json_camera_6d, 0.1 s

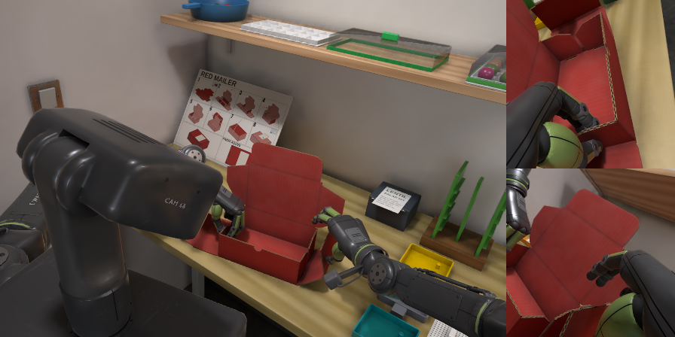R 163 164 929, -25 32 91, -20 -94 28, 76, tips 13 3 124, 23 93 125, 6 93 125, -10 40 66, -21 39 60. L -69 174 1050, -7 93 36, -99 -11 9, 0, tips 13 -40 123, 23 -49 124, 7 -53 125, -10 -43 56, -22 -42 50. Base. Camera 715, 6 -86 -50
{"right": {"position": [0.163, 0.164, 0.929], "rotation": [-0.945, 0.116, -0.305, -0.205, -0.939, 0.277], "gripper": 0.076, "thumb": [0.013, 0.003, 0.124], "index": [0.023, 0.093, 0.125], "middle": [0.006, 0.093, 0.125], "ring": [-0.010, 0.040, 0.066], "little": [-0.021, 0.039, 0.060]}, "left": {"position": [-0.069, 0.174, 1.050], "rotation": [-0.127, 0.352, -0.927, -0.990, -0.110, 0.094], "gripper": 0.000, "thumb": [0.013, -0.040, 0.123], "index": [0.023, -0.049, 0.124], "middle": [0.007, -0.053, 0.125], "ring": [-0.010, -0.043, 0.056], "little": [-0.022, -0.042, 0.050]}, "base": [0.000, 0.000, 0.000]}

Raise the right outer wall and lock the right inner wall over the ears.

{"right": {"position": [0.160, 0.164, 0.933], "rotation": [-0.961, 0.088, -0.264, -0.166, -0.942, 0.292], "gripper": 0.077, "thumb": [0.020, 0.001, 0.125], "index": [0.023, 0.093, 0.125], "middle": [0.006, 0.093, 0.125], "ring": [-0.010, 0.040, 0.066], "little": [-0.021, 0.039, 0.059]}, "left": {"position": [-0.071, 0.185, 1.055], "rotation": [-0.123, 0.329, -0.936, -0.988, -0.124, 0.087], "gripper": 0.000, "thumb": [0.021, -0.079, 0.100], "index": [0.019, -0.032, 0.114], "middle": [0.004, -0.033, 0.113], "ring": [-0.010, -0.042, 0.057], "little": [-0.022, -0.042, 0.051]}, "base": [0.000, 0.000, 0.000]}
